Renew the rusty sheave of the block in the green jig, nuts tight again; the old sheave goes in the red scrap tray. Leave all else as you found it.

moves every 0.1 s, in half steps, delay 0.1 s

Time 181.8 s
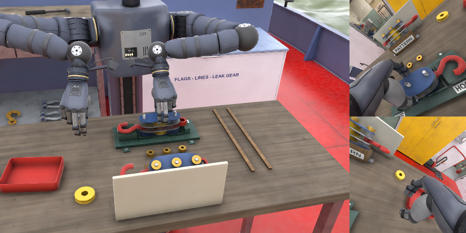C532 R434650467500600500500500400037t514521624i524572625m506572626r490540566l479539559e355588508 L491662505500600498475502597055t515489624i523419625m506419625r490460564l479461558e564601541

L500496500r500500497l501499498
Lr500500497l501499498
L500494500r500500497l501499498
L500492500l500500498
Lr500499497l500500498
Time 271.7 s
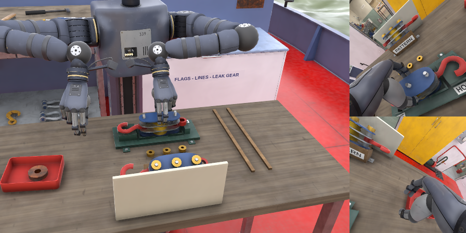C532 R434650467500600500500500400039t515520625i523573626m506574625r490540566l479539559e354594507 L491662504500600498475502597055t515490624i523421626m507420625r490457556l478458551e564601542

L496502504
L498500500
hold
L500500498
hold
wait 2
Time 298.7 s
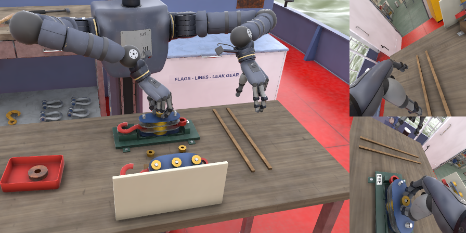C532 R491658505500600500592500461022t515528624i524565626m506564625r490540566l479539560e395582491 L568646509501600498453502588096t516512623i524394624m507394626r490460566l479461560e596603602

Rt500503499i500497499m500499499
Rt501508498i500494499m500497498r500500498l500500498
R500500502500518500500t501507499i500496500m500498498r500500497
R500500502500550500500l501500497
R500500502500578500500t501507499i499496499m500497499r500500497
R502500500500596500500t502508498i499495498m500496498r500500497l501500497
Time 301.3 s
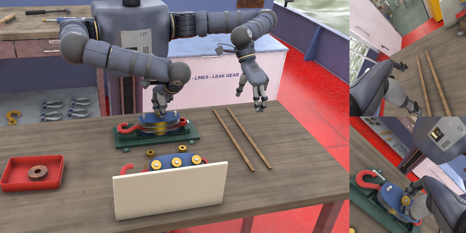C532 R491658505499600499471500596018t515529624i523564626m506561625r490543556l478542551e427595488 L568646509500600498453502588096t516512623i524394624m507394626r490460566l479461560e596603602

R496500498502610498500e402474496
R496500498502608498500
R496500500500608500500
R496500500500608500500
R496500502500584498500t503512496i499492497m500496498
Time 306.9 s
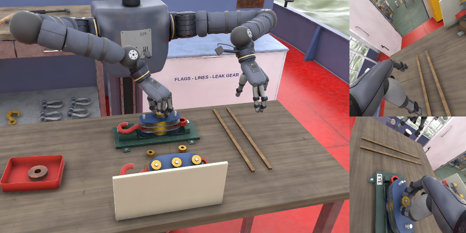C532 R491658504500600500593500463021t515527624i524563626m506562625r490541566l479539560e395582491 L568646509500600498453502588096t516512623i524394624m507394626r490460566l479461560e596603602

Rt501514496r500500497
R500500500500512500500i498491497m499493497r500500497l501501497
R500500502500542502500
R500500502500574502500r500500497l500500498
R500500500500594500500r500500497l500500498e582486501
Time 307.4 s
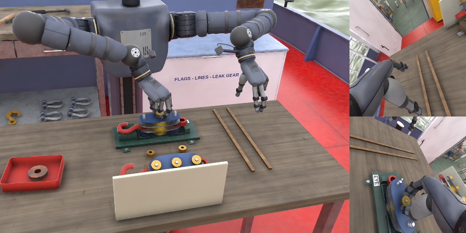C532 R491659505500600500584500445018t514529624i524563625m506562625r490541561l479540555e398582491 L568646509501600498453502588096t516512623i524394624m507394626r490460566l479461560e596603602

R500500500500604500500
R500500500498608500500t503514497r500501497l500501498
R500500500498608500500e609492518
R500500500500608502500
R500500500500608502500i499492498m500494498r499501499l500501499
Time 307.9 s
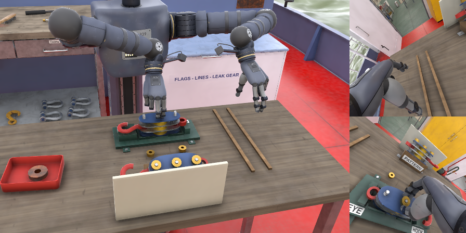C532 R491659505501600500504500400018t514528624i523562625m506561625r491541557l479540552e423579492 L568646509501600498453502588096t516512623i524394624m507394626r490460566l479461560e596603602

R500500500500608502500
R500500500500608500500e561512518
R500500498500608500500
R502500498500608500500e532536500
R500500498500608500500e517558487
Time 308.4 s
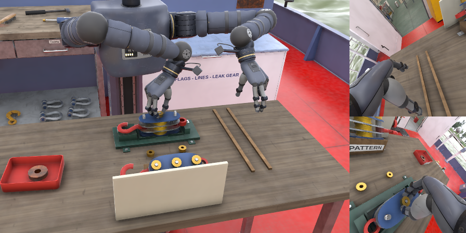C532 R491658505500600499418500442019t514528624i524562625m506561625r490542556l478541551e441583497 L568646509501600498453502588096t516512623i524394624m507394626r490460566l479461560e596603602

R500500498502608500500
R500500498502608500500
R500500498500608500500
R500500498500608498500
R498500496500608498500
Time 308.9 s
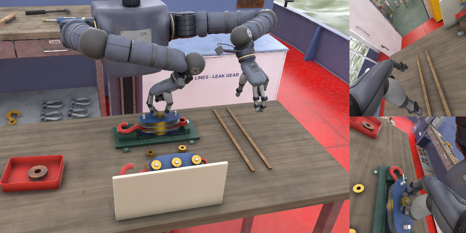C532 R491659505499600499407500536018t514529624i524562625m506561625r490542556l478541551e442593494 L568646509500600498453502588096t516512623i524394624m507394626r490460566l479461560e596603602

R498500496500608498500
R498500498500608498500
R498500498502608498500e421494479
R498500496502610498500
R498500496500610498500
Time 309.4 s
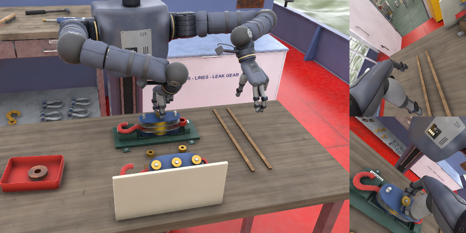C532 R491659505499600500478500597018t513529624i524562625m506561625r490542556l478541551e427595488 L568646509500600498453502588096t516512623i524394624m507394626r490460566l479461560e596603602

R498500498500610498500
R498500498500608498500
R498500498500608498500t505515496r500501499l500501499
R496500498498610498500
R496498498500592498500e456424532
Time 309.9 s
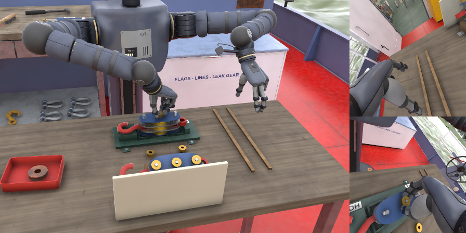C532 R491659505499600500569501572018t514529624i524562626m506561625r490542556l478542551e404588488 L568646509500600498453502588096t516512623i524394624m507394626r490460566l479461560e596603602

R496498500500552496500
hold
hold
hold
R498500500500498500500t502509498i499494499m500496499
R498500500500494500500t500501500i500499500m500499500
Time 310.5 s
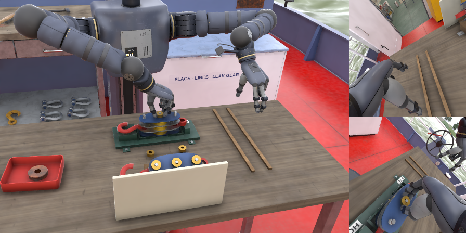C532 R491659505500600500589500546018t514529624i524563626m506562625r490543556l478542551e399578492 L568646508500600498453502588096t516512623i524394624m507394626r490460566l479461560e596603602

R498500500500488500500t500499500i500501500m500501500
R498500500498476498500t500498500i500502500m500503500
R498500500498452498500t500497500i500503500m500504500
R500500498500426500500t500495500i500506500m500506500r500499502l500499501
R500500498500406500500t501497500i500505499m500505499l501497503
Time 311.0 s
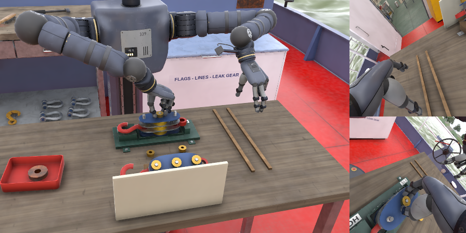C532 R491659505500600500578500562024t514527625i524566626m506565626r490543555l478542551e400583490 L568646509501600498453502588096t516512623i524394624m507394626r490460566l479461560e596603602

R502500500500396500500i500502499r500500505l501498505
R500500500500392500500r500499504l501499503
R500500502500390500500m501500500r500499507l500501504
R500500502500390502500l500499504
R500500500498390502500r500499504
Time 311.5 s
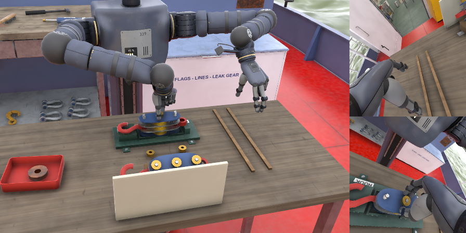C532 R491659505501600500496500600032t515524625i524570625m506570625r490541562l478540556e419595487 L568646509501600498453502588096t516512623i524394624m507394626r490460566l479461560e596603602

R500500500498390502500l501499502e581498523
R500500500498390500500
R500500500498390500500e558470529
R498500500498390502500e548458531
R498498500498392502500
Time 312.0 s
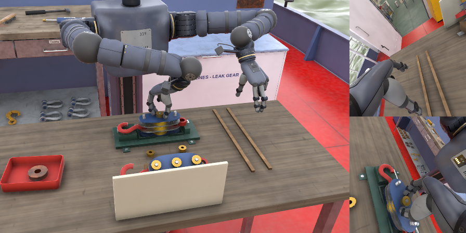C532 R491659505501600501413500549031t515524625i524570625m507570625r490540566l479539559e439594492 L568646509501600498453502588096t516512623i524394624m507394626r490460566l479461560e596603602

R500498500500392500500
R500500500500392500500
R500500500500390500500e491464510
R500500500500390500500e483440515
R498498500500392500500
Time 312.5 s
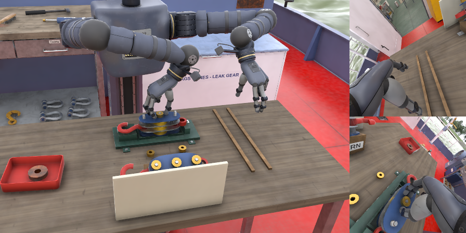C532 R491659505500600500412500453031t515524625i524570625m507570625r490540566l479539559e442586496 L568646509500600498453502588096t516512623i524394624m507394626r490460566l479461560e596603602

R498498500500392500500
R498500500500392500500
R498500500500392500500
R500500500500392500500
R500500500500392500500
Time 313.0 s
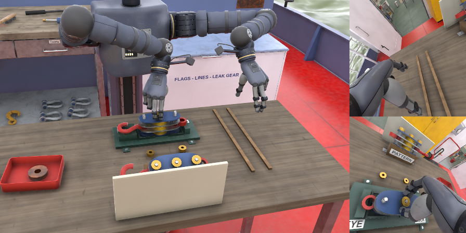C532 R491659504500600500493500400031t515524625i524570625m507570625r490540566l479539559e428578494 L568646509500600498453502588096t516512623i524394624m507394626r490460566l479461560e596603602

R498500500500392500500
R498500500500390498500
R498500498500394498500
R498500498502408500500
R500500498502422500500e452500507
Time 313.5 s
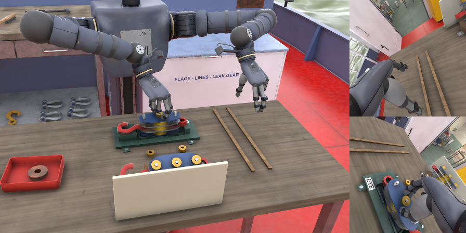C532 R491659505500600500580500441031t515524625i524570625m507570625r490540566l479539559e401581490 L568646509500600498453502588096t516512623i524394624m507394626r490460566l479461560e596603602

R502500498502432498500
R502498498500456498500
hold
R500500498500496500500
hold
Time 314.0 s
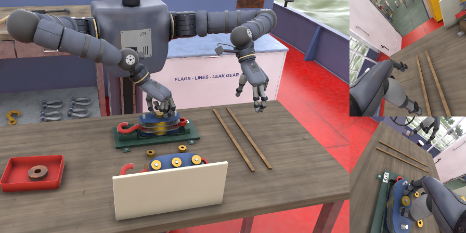C532 R491658505500600500599500486031t515524625i524570625m507570625r490540566l479539559e393581491 L568646509501600498453502588096t516512623i524394624m507394626r490460566l479461560e596603602

hold
Rt500504500i500497500m500497500
Rt500506500i500496500m500496500
Rt500506500i500496500m500496500
Rt500505500i500495500m500496500
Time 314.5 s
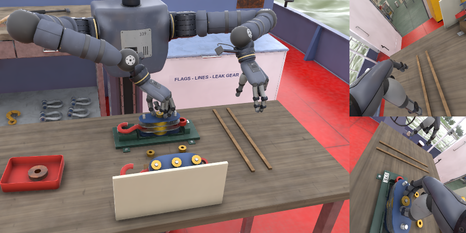C532 R491659504500600500599500486026t515527625i524567625m507568625r490540566l479539559e393581491 L568646509501600498453502588096t516512623i524394624m507394626r490460566l479461560e596603602

Rt500500499i500495500m500496500
Ri499500500m500496500
Rm500495500
Rt501510498i499495499m499498499
Rt502518495i499490497m499495497r500500497l500500498
Ri499491498l501500497
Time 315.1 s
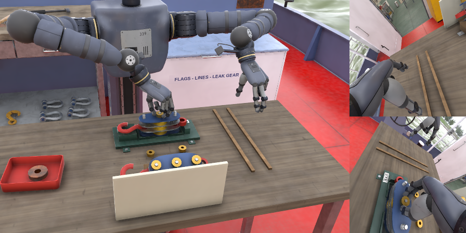C532 R491659504500600500599500486021t515528624i523565625m507562625r490540566l479539559e393581491 L568646509501600498453502588096t516512623i524394624m507394626r490460566l479461560e596603602

R500500502500504500500t502518495i499490497m500494497r500500497
R500500502500528500500r500500497l501501497e506504498
R500500502500558500500r500500497
R500500502500582500500t503519494i498489496m500493497r500500497l500500498
R502500500500596500500t504522493i497487496m499491497r500500497l500500498
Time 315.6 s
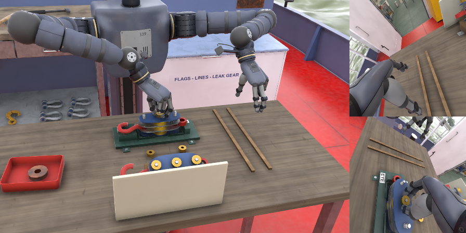C532 R491659505500600500594500466018t513531624i525564625m506562624r490540561l479540555e395582491 L568646509501600498453502588096t516512623i524394624m507394626r490460566l479461560e596603602

R502500500500604500500t505524492i497486496m499490496l500500498
R502500500498608500500t506524491r500501498l500501498
R502500500498610502500e617482515
R502500498500610502500r500501499l500501499
R502500498500608502500
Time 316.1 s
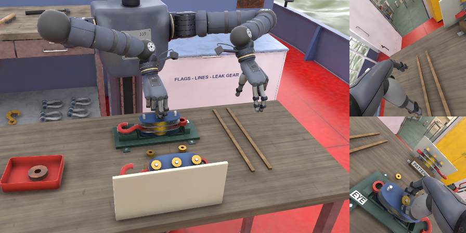C532 R491659505501600501529500404017t513531624i524563626m505562624r490540558l479540552e418580491 L568646509501600498453502588096t516512623i524394624m507394626r490460566l479461560e596603602

R500500498498608502500i498487495r499501499l500501499
R500500498498608502500
R500500498500610502500e559510519
R500500498500610500500t507525491r500502499
R500498496500608500500e528540498
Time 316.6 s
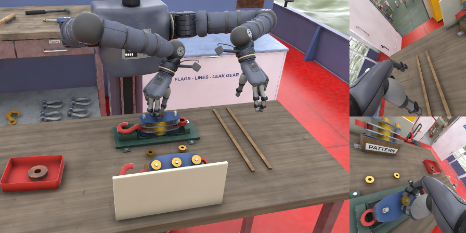C532 R491659505500600500436500423017t513530624i524563625m505561624r490541557l478541551e439582496 L568646509501600498453502588096t516512623i524394624m507394626r490460566l479461560e596603602

R500498496500608500500
R498500496500608500500
R498500496500610502500e496516494
R498498496500610502500
R498498496500608500500
